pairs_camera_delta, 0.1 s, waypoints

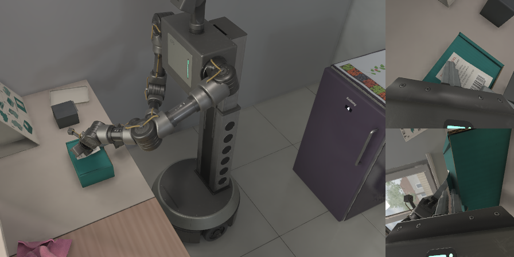R -457 78 1872, -88 40 -26, 9 68 73, 8. L -539 108 1838, -52 32 80, 60 -53 60, 0. Base. Camera 1457, 3 -73 -69

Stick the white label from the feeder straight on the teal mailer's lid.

R: position x=-1 y=+1 z=+0 rotation rx=+0.2 ry=-0.1 rz=+0.0 grip=+4 | L: position x=+0 y=+6 z=+6 rotation rx=-0.1 ry=+0.8 rz=-0.3 | base forward=+0 left=+0 turn_left=+0.0
